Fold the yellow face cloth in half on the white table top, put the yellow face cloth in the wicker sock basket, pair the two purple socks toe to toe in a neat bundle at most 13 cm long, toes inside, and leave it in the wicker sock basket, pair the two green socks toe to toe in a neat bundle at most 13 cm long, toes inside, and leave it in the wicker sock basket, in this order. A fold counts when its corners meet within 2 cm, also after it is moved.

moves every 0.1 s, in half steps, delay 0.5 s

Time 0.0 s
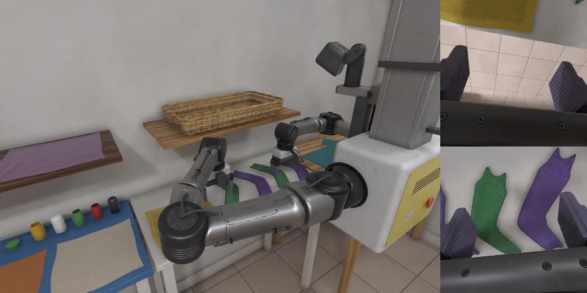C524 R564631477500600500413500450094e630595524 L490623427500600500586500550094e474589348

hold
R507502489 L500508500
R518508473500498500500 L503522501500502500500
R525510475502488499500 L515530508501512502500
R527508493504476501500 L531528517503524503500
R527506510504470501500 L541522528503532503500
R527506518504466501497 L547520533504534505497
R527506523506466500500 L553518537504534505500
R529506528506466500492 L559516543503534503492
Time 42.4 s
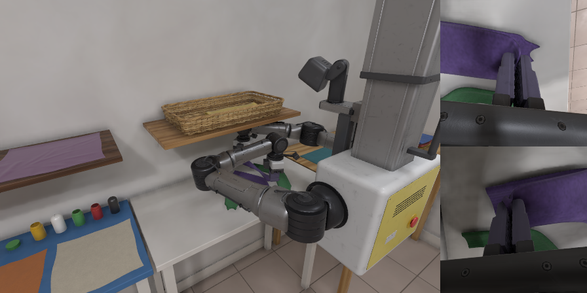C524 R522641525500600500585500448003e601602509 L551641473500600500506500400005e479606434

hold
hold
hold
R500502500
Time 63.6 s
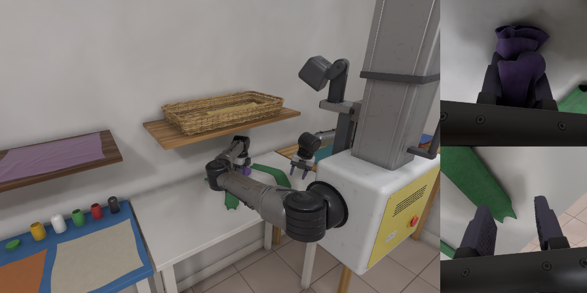C524 R585647491484598511589520459046e667610520 L522661522500600499552501586022e494613446

L501486497502500499500
L503470495505500503500
L504454492506500504500e485470492
L505448490508500504500e483466493
L511450482508502504500
L519458468508506506500
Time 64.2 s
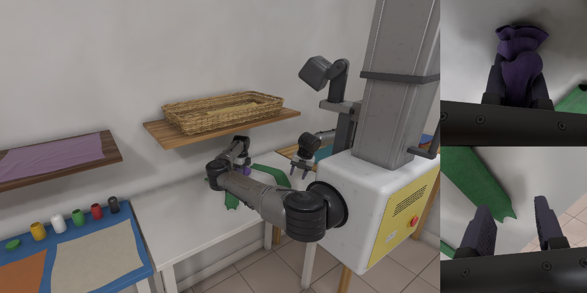C524 R586647491484598511589519459046e667610520 L522660522500600500552500586018e494613446

L528470452509510508500
L533480442511512507500
L530490445508510506500
L524494458506508504500
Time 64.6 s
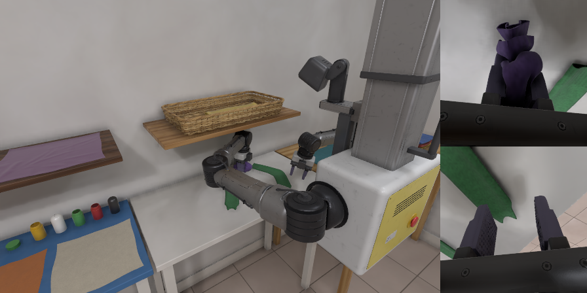C524 R586647491484598511589520459046e667610521 L523650520497600505552497585018e490607443

L514496478
hold
hold
hold
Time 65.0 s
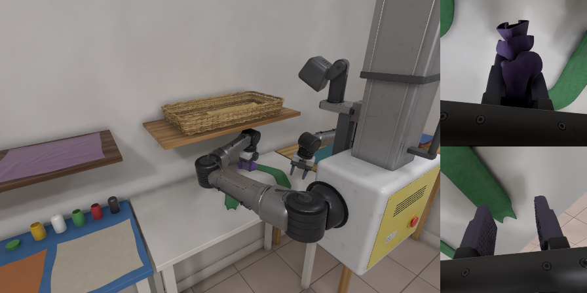C524 R586647491484598511589519459046e667610521 L529645509492599513559494581017e484605438

L500502500502502499500
hold
hold
B500501500
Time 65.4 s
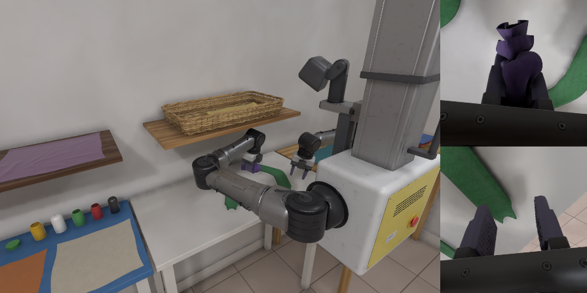C524 R586647491484598511589519459046e667610521 L531645506491599514560494580017e483605437

B500503500
B500504500
B500505500
B500507500
B500508500
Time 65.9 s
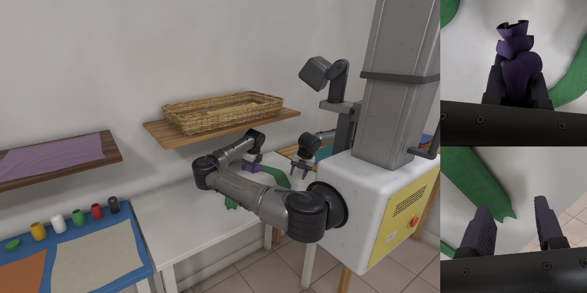C524 R586647491484598511589519459046e667610520 L531645506492599515561493579017e482605437

B500509500
B500510500
B500510500
B500510500
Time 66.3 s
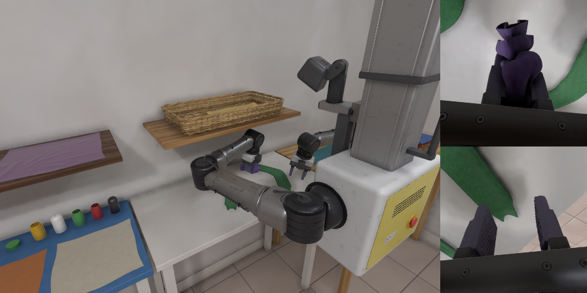C524 R584647490484598511589519459046e665610519 L529645505492599515561493579017e480605436

B500511500
B500511500
B500510500
B500509500
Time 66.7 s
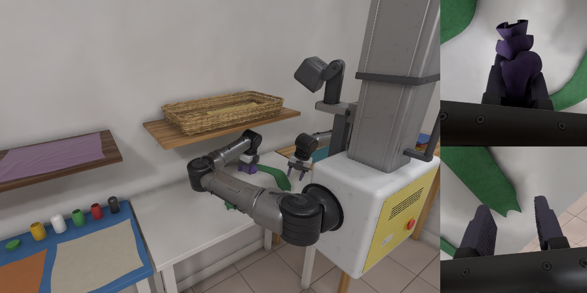C524 R581647488484598511589519459046e661610517 L526645503492599515561493579017e477605434

B500508500
B500507500
B500506500
B500504500
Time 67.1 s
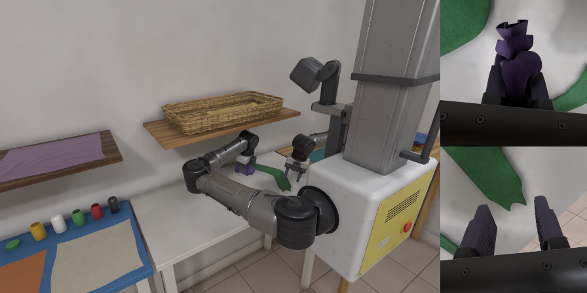C524 R576647486484598511589520459046e657610515 L522645501492599515561493579017e473605431

B500503500
hold
B500501500
B500503500
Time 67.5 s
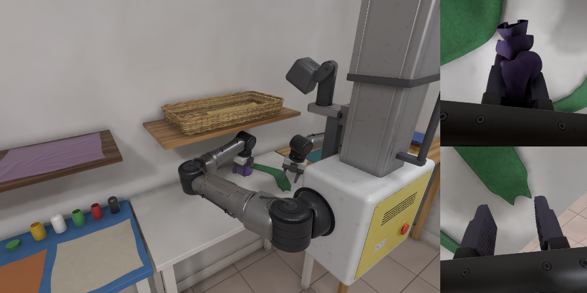C524 R574647484484598511589519459046e655610513 L519645499492599515561493579017e470605430

B500505499
B500507499
B500509500
B500510500
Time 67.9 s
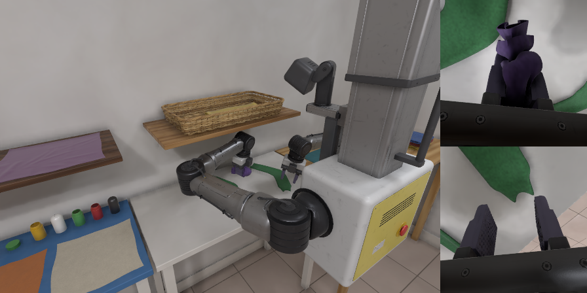C524 R573647484484598511589519459046e654610513 L518645499492599515561493579017e470605429

B500510500
B500508500
B500506500
B500504500
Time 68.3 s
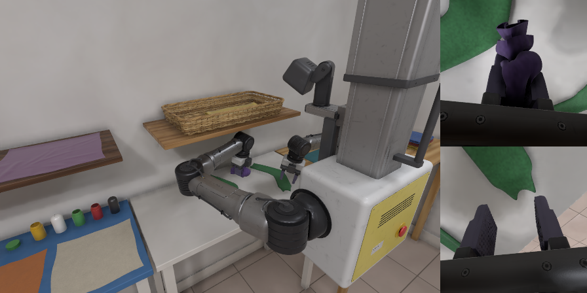C524 R571647483484598511589519459046e652610512 L517645498492599515561493579017e467605428

hold
hold
hold
L501498477503502501500
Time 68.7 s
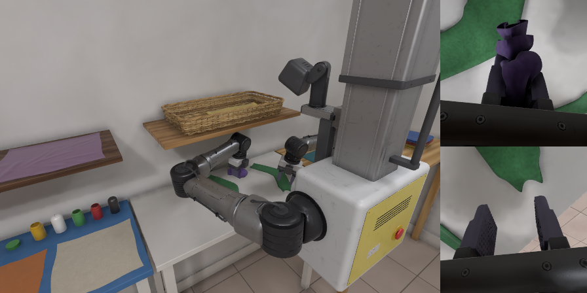C524 R567647481484598511589520459046e649610510 L513645496492599515561493579017e464605426

L498494450503506503500
L497492421504510505500
L497490404504510507500
L498488395504510507500
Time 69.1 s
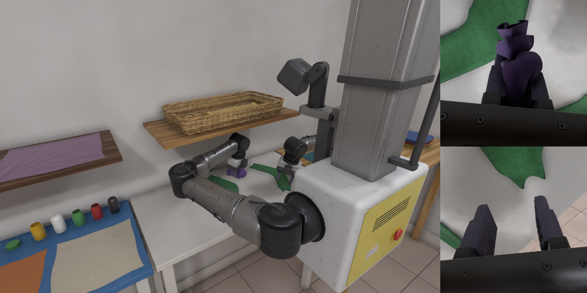C524 R567647480484598511589519459046e648610510 L512645495492599515561493579017e464605426

L500488392504512507500e457490443
L498486393504512507500e459484442
L497482398506512506500
L499472410507514508500
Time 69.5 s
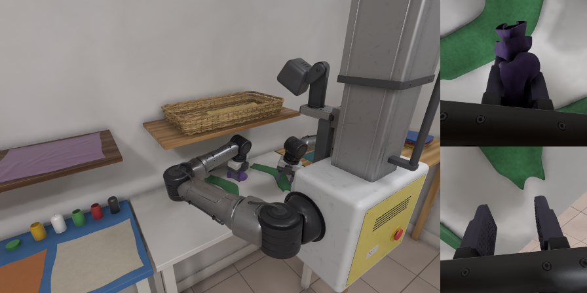C524 R567647481484598511589520459046e648610510 L512644483490598518565493576017e456605418

L502456423505514509500
L503440440506514511500
L504424454508514512500
L504408469511516513500e504416486
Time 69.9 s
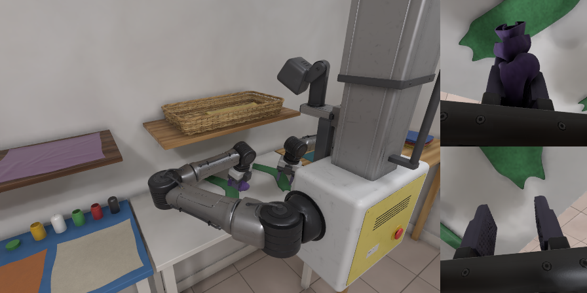C524 R567647481484598511589520459046e648610510 L512641461486596524571493570017e448603406

L506398481511516515500e509392482
L504392488511514513500e511398477
L503390491510512511500e514400466
L499390490510510511500e516408459
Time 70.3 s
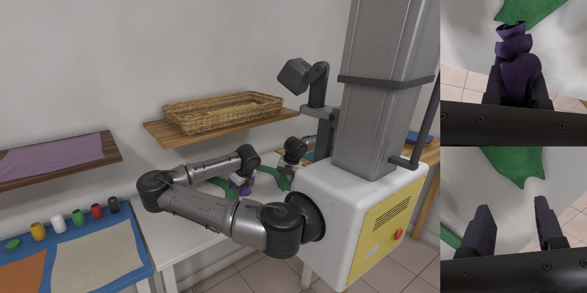C524 R567647481484598511589520459046e648610510 L512630445482594530578495562017e445594400

L495390491512506511500e513424458
L492392494513502508500e514426449
L490390495513502508500e516432448
L489390493513502508500e518444452
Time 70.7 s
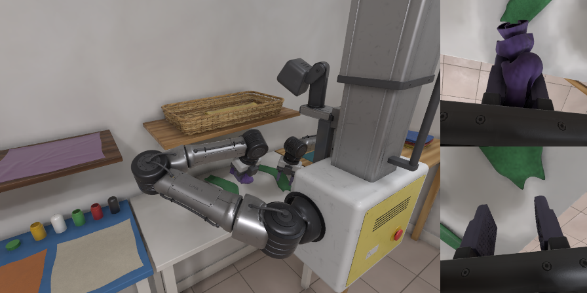C524 R567647481484598511589519459046e648610510 L513609441477589540585498553017e447573395

L489390493513500508500e521444449
L490390495513500508500e523448454
L488392496513500508500e524450454
L485400501511500507500e524458458
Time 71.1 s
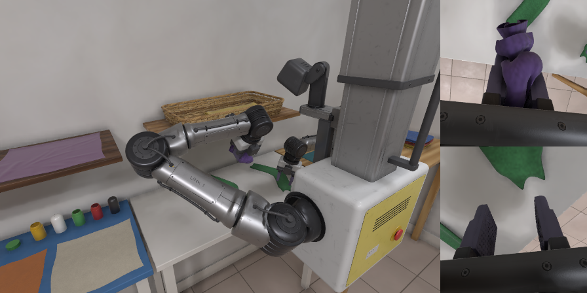C524 R567647481484598511589520459046e648610510 L512585440472583548586499550017e450556385

L479408507508500506500e518470473
L469428521e508488493
L460446537e500500506
L448468553497500499500e496510518
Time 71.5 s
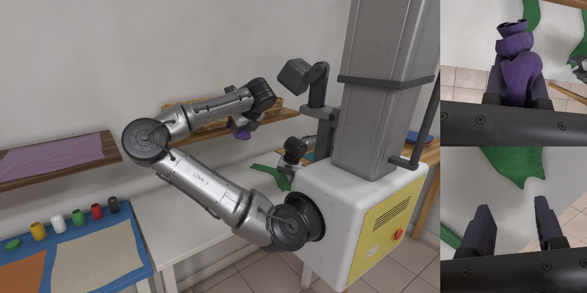C524 R567647480484598511589520459046e648610510 L510562438468576556587500550017e455546375

L437484563494500496500e492516526
L429496572492500494500e491520530
L429502577490500495500e495518535
L427506577490502495500e499516540
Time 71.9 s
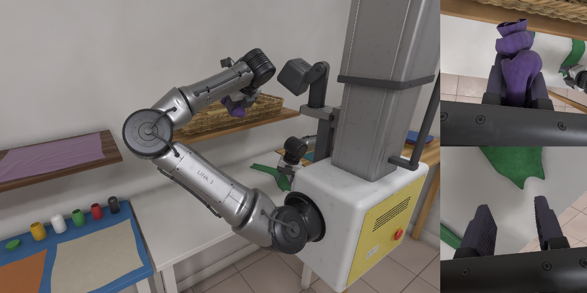C524 R567647480484598511589520459046e648610510 L504544441466573559586500550017e458542372

L428506579489502493500e502514544
L428506579489500493500
L429506577490500495500
L435514570487500494500
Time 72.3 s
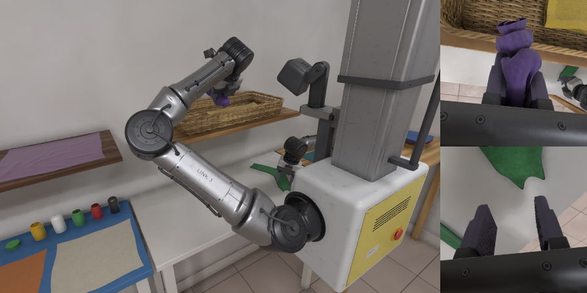C524 R567647481484598511589519459046e648610510 L491541455468577555586500550017e456545378

L443524562484500491500
L459544548479500488500
L472560535475500487500
L484574522471502484500e506522536
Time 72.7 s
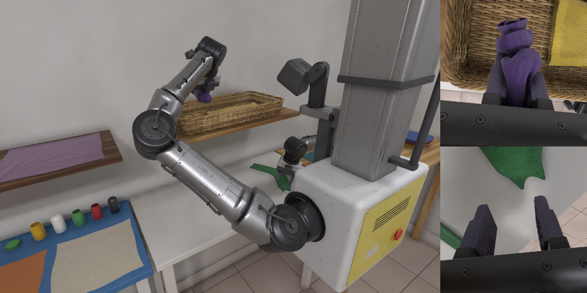C524 R567647481484598511589520459046e648610510 L475542471472583548586500550017e458548389

L494578513471502484500
L497570505477500487500
L499556503484500491500
L498546501490500495500
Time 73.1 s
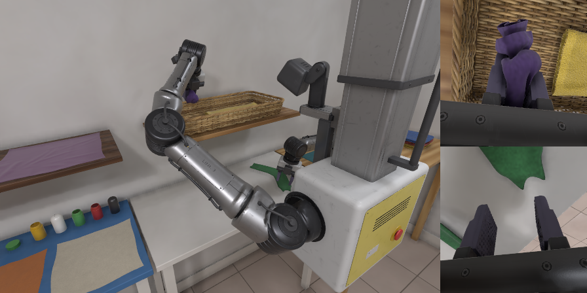C524 R567647481484598511589520459046e648610510 L464549483479591537586500550017e461551400

L500538500492500496500
L500522500
hold
hold
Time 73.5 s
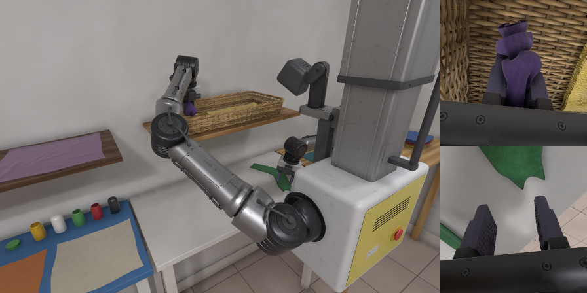C524 R567647481484598511589519459046e648610510 L463564486489597519586500550017e460557405

L500500500500500500540
L502500499500500500540
L500500500500500500540
L500500500500502500540
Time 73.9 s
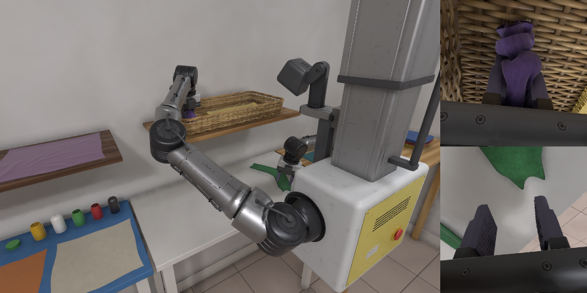C524 R567647481484598511589520459046e648610510 L462570486491598515586500550017e459560405

L500500500500502500540
hold
hold
hold
hold
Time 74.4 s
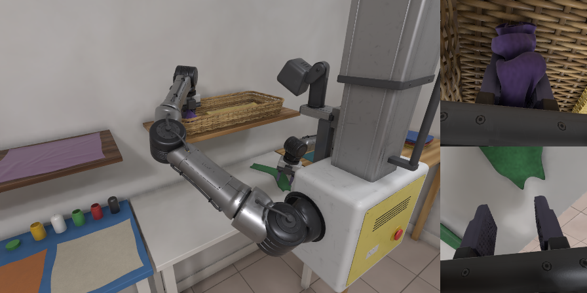C524 R567647481484598511589519459046e648610510 L462570486491598515586500551034e459560405

hold
L500496500502500499500
L501474497509500501500
L504448492516500503500
